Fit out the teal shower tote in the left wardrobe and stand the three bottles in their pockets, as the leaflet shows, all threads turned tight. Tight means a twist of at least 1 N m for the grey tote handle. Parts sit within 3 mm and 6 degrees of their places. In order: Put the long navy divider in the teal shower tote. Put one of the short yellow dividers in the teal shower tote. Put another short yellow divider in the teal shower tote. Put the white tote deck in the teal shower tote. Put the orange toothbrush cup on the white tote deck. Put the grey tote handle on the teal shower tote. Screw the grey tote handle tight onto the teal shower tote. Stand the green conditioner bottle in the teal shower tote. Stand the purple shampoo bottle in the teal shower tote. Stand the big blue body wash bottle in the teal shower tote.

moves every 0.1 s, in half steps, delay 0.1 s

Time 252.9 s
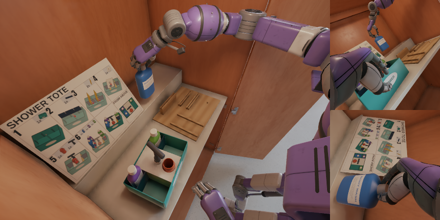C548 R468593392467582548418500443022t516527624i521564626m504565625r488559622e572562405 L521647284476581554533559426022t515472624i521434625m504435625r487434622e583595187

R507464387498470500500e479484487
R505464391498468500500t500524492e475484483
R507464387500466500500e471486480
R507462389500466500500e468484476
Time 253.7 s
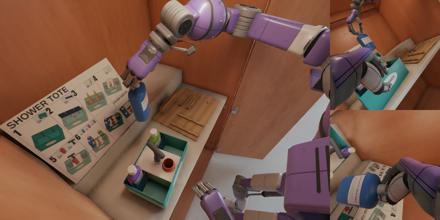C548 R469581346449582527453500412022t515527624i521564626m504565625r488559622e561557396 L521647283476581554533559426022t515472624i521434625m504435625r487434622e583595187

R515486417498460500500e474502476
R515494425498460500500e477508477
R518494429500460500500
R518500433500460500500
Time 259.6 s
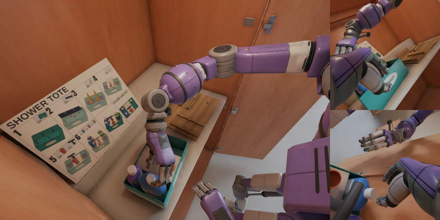C548 R483621294455582465562500421049t515515624i521579626m504579625r488579622e545575374 L521647283476581554533559426022t515472624i521434625m504435625r487434622e583595187

R551428515e521460549
R547444513
R535462508
R518478503
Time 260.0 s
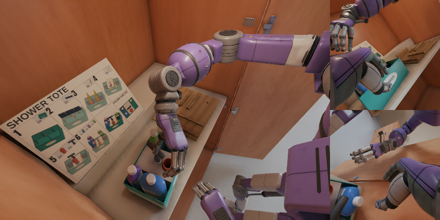C548 R492608297455582465562500421060t514510624i521584626m504585625r488585622e549569382 L522647284476581554533559426022t515472624i521434625m504435625r487434622e583595187

hold
hold
hold
R486516499506498494500t501504500i500498500m500497500r500497500
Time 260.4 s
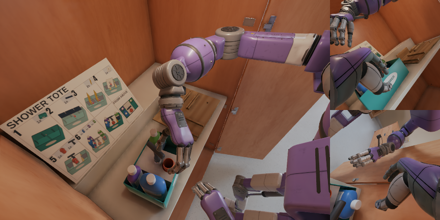C548 R494606297455582465562500421060t514510624i521584626m504585625r488585622e549568383 L521647283476581554533559426022t515472624i521434625m504435625r487434622e583595187

R472534498511496485500t501506500i500496500m500495500r500495500
R460552494517494479500i500495500
R456558495519492479500t500504500i500495500m500495500r500495500
R456558495519492481500t500504500i500498500m500499500
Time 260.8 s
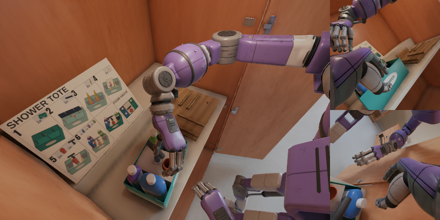C548 R488614297466589470564500424050t515515624i521580626m504580625r488580622e542570370 L521647283476581554533559426022t515472624i521434625m504435625r487434622e583595187

R462556494515494485500t500514498i500493499m500496499
R474548494509498489500t500502500i500497500m500499500e480506433
R484540497506500496500t500497500i501500500
R490522501i500503500
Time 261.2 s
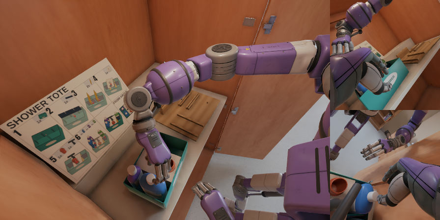C548 R482625296476594477567499426038t515522624i521575625m504577625r488578622e537572356 L521647283476581554533559426022t515472624i521434625m504435625r487434622e583595187

R498508500
hold
R500500500
hold
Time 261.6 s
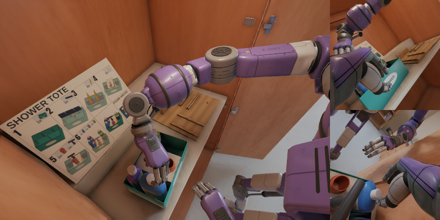C548 R481627296476595478567500426046t515516624i521577625m504577625r488578622e537572355 L522647283476581554533559426022t515472624i521434625m504435625r487434622e583595187

hold
R496520494t500503500i500499500r500499500
R491538489t500507500i500497500m500498500
R489548485t500502500i500499500m500499500
R489542489t500501500i500498500m500498500r500497500
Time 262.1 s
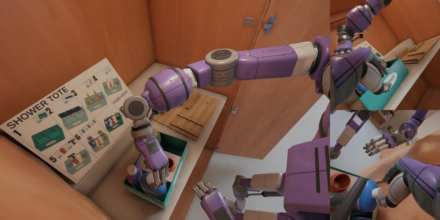C548 R480632295476595478567500426041t515520624i521576625m504577625r488577622e537576350 L522647283476581554533559426022t515472624i521434625m504435625r487434622e583595187

R494528492t500503500i500496500m500495500r500495500
R498512496r500495500
R498504500i500496500m500495500r500494500
Rt500503500i500496500m500495500r500494500
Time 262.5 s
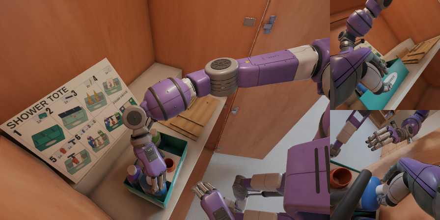C548 R479636293476595478567500426034t515523624i521572625m504572625r488572622e537578346 L522647283476581554533559426022t515472624i521434625m504435625r487434622e583595187

R500502498t500503500i500496500m500495500r500494500
R500502498t500503500i500496500m500495500r500494500
Rt500499500i500496500m500495500r500494500
R500502498i500496500m500495500r500494500
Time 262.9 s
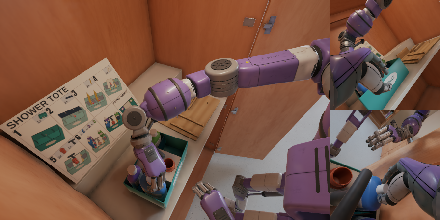C548 R478637293476595478567500426027t515524624i521567625m504566625r488565622e537578346 L522647283476581554533559426022t515472624i521434625m504435625r487434622e583595187

R500502498i500496500m500495500r500494500
Ri500496500m500495500r500494500
Ri500498500m501500500r500494500
Rt500511498i500496499m500498499r500500499
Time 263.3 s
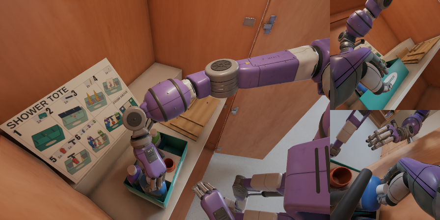C548 R478637293476595478567500426026t515522624i521564625m504562626r488558622e537578346 L522647283476581554533559426022t515472624i521434625m504435625r487434622e583595187

Rt501521495i500492497m500496498
Rt502527492i500487496m500492497r500503500
Rt501517496i500491497m501494498
R502494498500504500500
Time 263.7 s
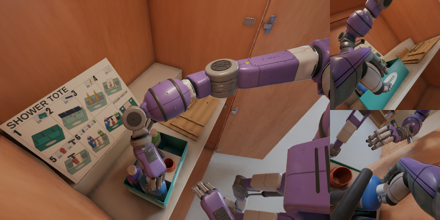C548 R478637293476595478567500426022t515526624i521564625m503562625r488558621e537578346 L521647283476581554533559426022t515472624i521434625m504435625r487434622e583595187

R506490498500508500500t501514496
R504490498500508500500
Rt501515496m500494497
Rt501516496
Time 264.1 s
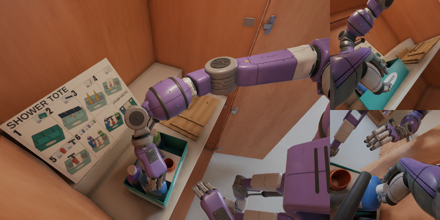C548 R479636293475595479564500423023t516525624i522564625m504562626r488559622e537578349 L521647284476581554533559426022t515472624i521434625m504435625r487434622e583595187

Rt501517496i499490497
R502496500
R502498500
R502500500
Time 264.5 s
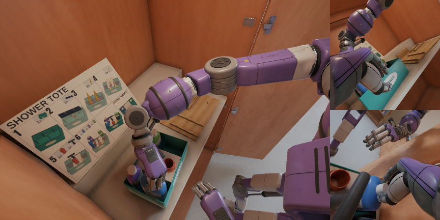C548 R479636293475595479564500423023t516526624i521564625m504562625r488559622e537578349 L521647283476581554533559426022t515472624i521434625m504435625r487434622e583595187

R502502500t500515496i499490497
R502504500t500511497i499493498m500496498
Rt500504499i500498499m500499499
R500502500t500499500i500501500m500501500r500501500
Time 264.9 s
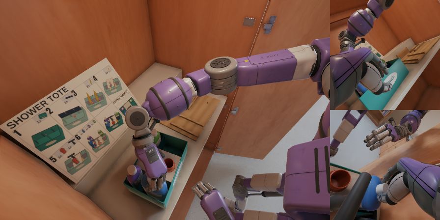C548 R479637293475595479564500423023t516526624i521564625m504563625r488559622e537578349 L521647283476581554533559426022t515472624i521434625m504435625r487434622e583595187

Rt500499500i500501500m500501500r500502500
Rt500498500i500501500m500502500r500503500
Rt500498500i500502500m500502500r500503500
Rt500494500i500506500m500507500r500507500
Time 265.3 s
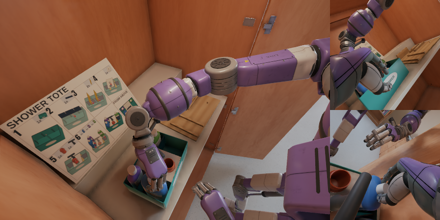C548 R479637293475595479564500423027t516524624i521566626m504565625r488561622e537578349 L522647283476581554533559426022t515472624i521434625m504435625r487434622e583595187

Rt499494500i500508500m500510500r500510500
Rt499497500m500508500r500511500
Rr500508500
hold
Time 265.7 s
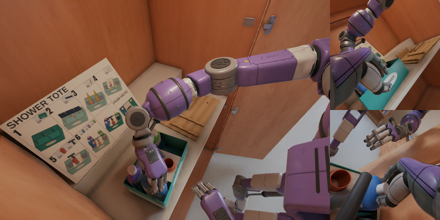C548 R479637293475595479564500423041t516518624i521574626m504574625r488572622e537579349 L522647283476581554533559426022t515472624i521434625m504435625r487434622e583595187

hold
hold
hold
R502476502t499499500i500501500m500501500r500501500
R504450504e497470524
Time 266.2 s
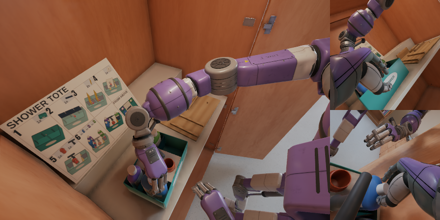C548 R479637293475595479564500423041t516519624i521574626m504574625r488574622e537579349 L522647283476581554533559426022t515472624i521434625m504435625r487434622e583595187

R504426506r500501500e498456530
R508416506500502500500t500498500i500502500m500502500r500503500e500452534
R530410504500512500500t500493500i500507500m500508500r500508500e510452566
R552418503500522500500t500491500i500509500m500509500r500509500e523454589
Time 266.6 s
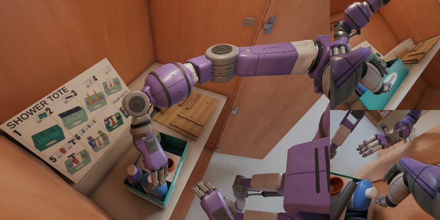C548 R481622293474594480563501422044t515517624i521576626m504576626r488577622e537571355 L521647283476581554533559426022t515472624i521434625m504435625r487434622e583595187

R560436504500526500500e527460586
R554456503498522498500e524468565
R530482500498512498500
R510494499
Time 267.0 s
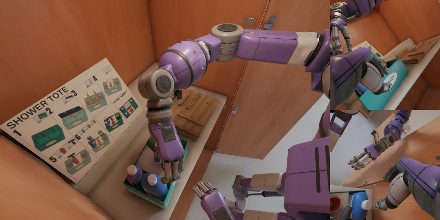C548 R492610294471594484549501413060t515509624i521584626m504584626r488585622e543562372 L522647284476581554533559426022t515472624i521434625m504435625r487434622e583595187

hold
R500500500
R498504500t500504500i500498500m500497500r500497500
R484524503500490500500t500506500i500495500m500495500r500495500
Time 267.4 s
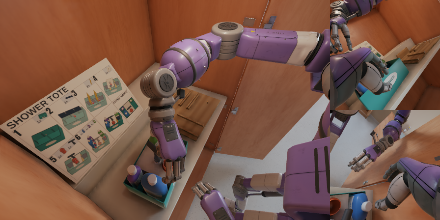C548 R492610294471594484549500413060t515510624i521584626m504584626r488584622e543562372 L522647283476581554533559426022t515472624i521434625m504435625r487434622e583595187

R468550504500480500500m500495500
R454574505500472500500t500505500i500495500m500495500r500495500
R452580505500470500500t500501500i500499500m500499500
R462576500500478500500t501510499i499494499m500497499
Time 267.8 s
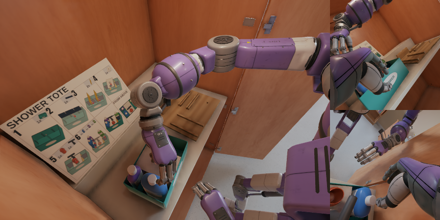C548 R484623295475595479563500423048t515516624i521579626m504578626r488578622e539571361 L521647283476581554533559426022t515472624i521434625m504435625r487434622e583595187

R476564493t500501500i500499500m500499500
R483556489502498502500t501510499i500494499m500496499e495520452
R485546489t500499500i500499500m500498500r500497500e495514458
R492530493t500503500i500495500m500495500r500495500
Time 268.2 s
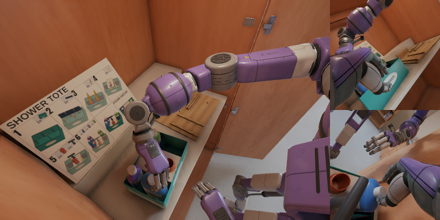C548 R480634294476595478567500426039t516522624i521575625m504576625r488577622e537576352 L522647283476581554533559426022t515472624i521434625m504435625r487434622e583595187

R496514498500500500500t499502501r500494500
R498502500i500496500m500496500r500494500
Rt500503500i500496500m500495500r500494500
R500502498t500505500i500496500m500495500r500494500
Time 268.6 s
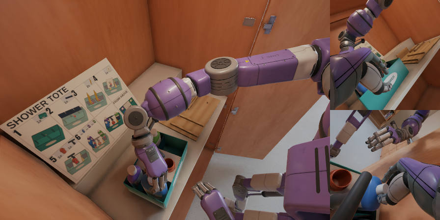C548 R479637293476595478567500426032t515524625i521571625m504571625r488570622e537578348 L522647284476581554533559426022t515472624i521434625m504435625r487434622e583595187

Rt500500499i500496500m500495500r500494500
R500504500i500496500m500495500r500494500
Rt500499500i500496500m500495500r500494500
Ri500496500m500495500r500494500
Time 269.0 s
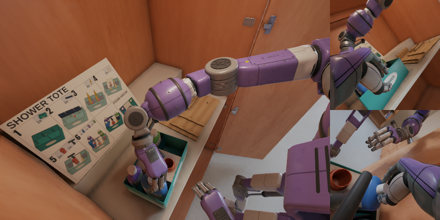C548 R479637293476595478567500426027t515524624i521566625m504565625r488563622e537578348 L522647283476581554533559426022t515472624i521434625m504435625r487434622e583595187

Ri500501500m501500500r500497500
R498500500t501511498i500496499m500499499
Rt502520494i499491497m500496498r500501500
Rt502526492i499486496m500493497
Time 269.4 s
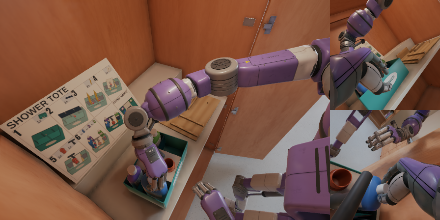C548 R479637293476595478567500426024t515526624i521565625m504564625r488559622e537578347 L522647283476581554533559426022t515472624i521434625m504435625r487434622e583595187

Rt502523492i499486495m500492497
Rt502524492i500484495m501490497r500498500
R498494500
R496490500t502522493m501491497
R496490500t501520494i499487496m500492497
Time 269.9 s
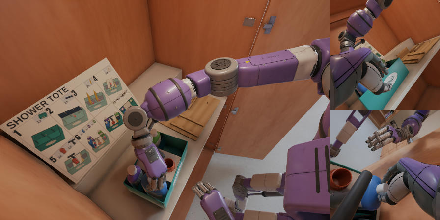C548 R479637293476595478567500426022t516527624i522564625m504563626r488558622e537578347 L521647283476581554533559426022t515472624i521434625m504435625r487434622e583595187

R498492500t501517495i498489497m500493497
Rt500514497i498491498m500494498
Rt500511497i499492498
R500498500t499509498i500493498m500496498
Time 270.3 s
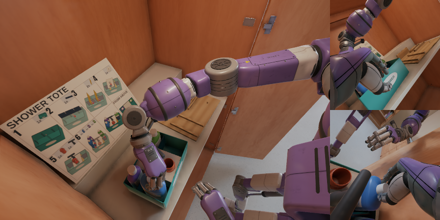C548 R479636293476595478567500426023t516526624i521565626m504563626r488558622e537577346 L521647283476581554533559426022t515472624i521434625m504435625r487434622e583595187

R500502500t499507498i500495498
R502506500t499506499m500497499
R502504500
Ri500496499
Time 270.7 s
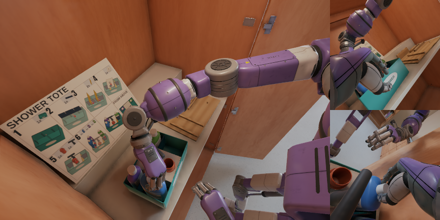C548 R479637293476594478567500426024t515524625i521564625m504563625r488558622e537578346 L521647283476581554533559426022t515472624i521434625m504435625r487434622e583595187

Rt500503499i500499500m500500499
Rt501500500i500501501m500501500r500501500
Rt501499500i500502500m500502500r500502500
Rt500499500i500503500m500503500r500503500
Rt500498500i500503500m500503500r500503500
Rt500496499i500506500m500507500r500507500
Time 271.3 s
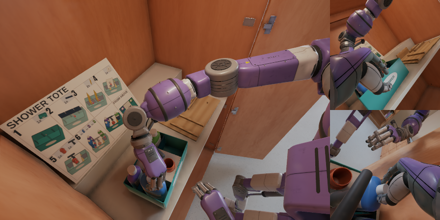C548 R479637293476595478567500426029t515522625i521566625m504565625r488560622e537578346 L522647283476581554533559426022t515472624i521434625m504435625r487434622e583595187

Rt500494499i500507500m500509500r500513500
Rt500496500i500506500r500513500
Rt500500501
Rt500502500
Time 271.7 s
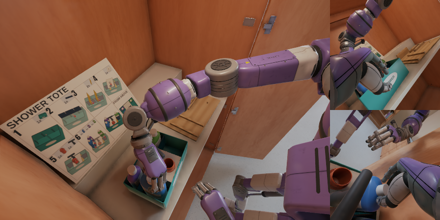C548 R479637293476595478567500426042t515517624i521573625m503574625r488573622e537578346 L522647283476581554533559426022t515472624i521434625m504435625r487434622e583595187

Rt500502500
hold
hold
R500480502t500499500i500501500m501501500r500501500
R502458504
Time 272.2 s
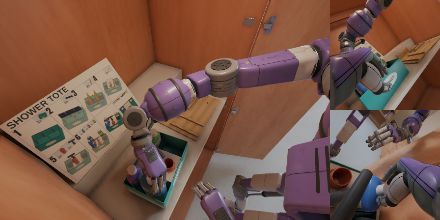C548 R479636293476595478567500426040t515519624i521574625m504575625r488575622e537577347 L521647283476581554533559426022t515472624i521434625m504435625r487434622e583595187

R504440506
R506434504t500498500i500503500m500502500r500503500e498462530
R514422501500506500500t500492500i500508500m500508500r500508500e503456544
R526416500500512500500t500491500i500509500m500509500r500509500e510454562
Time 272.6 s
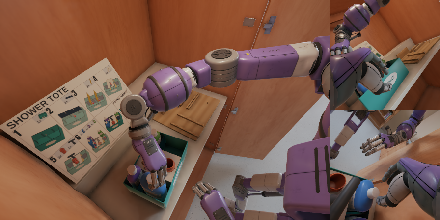C548 R480625294475594478567500425044t515518624i521576625m504576625r488577622e537573351 L522647284476581554533559426022t515472624i521434625m504435625r487434622e583595187

R544420501500520500500e519456581
R558436500500526498500e525460585
R554450499498526498500
R540464498498520498500
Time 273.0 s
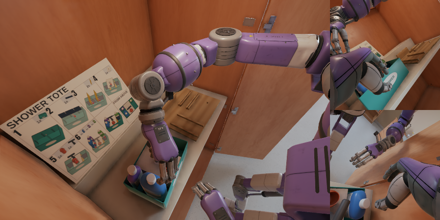C548 R490608294472595483553501415060t515509624i521584625m504585625r488585622e541561370 L522647284476581554533559426022t515472624i521434625m504435625r487434622e583595187

R522482499
R508492500
hold
hold
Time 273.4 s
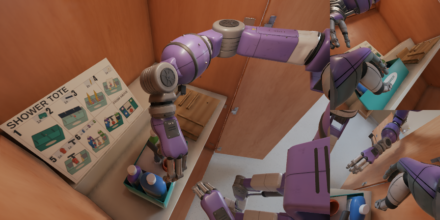C548 R493606294472595484549500413060t515509624i521584625m504585625r488585622e543560373 L521647283476581554533559426022t515472624i521434625m504435625r487434622e583595187

R500502500500500500500
hold
hold
hold
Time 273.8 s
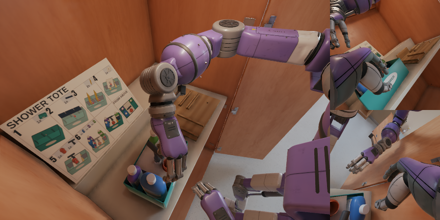C548 R493606294472595484549500413060t515509624i521584625m504585625r488585622e543560373 L522647283476581554533559426022t515472624i521434625m504435625r487434622e583595187

hold
hold
hold
hold
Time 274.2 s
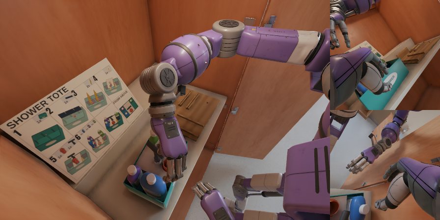C548 R493606294472595484549500413060t515509624i521584625m504585625r488585622e543560373 L522647283476581554533559426022t515472624i521434625m504435625r487434622e583595187

done
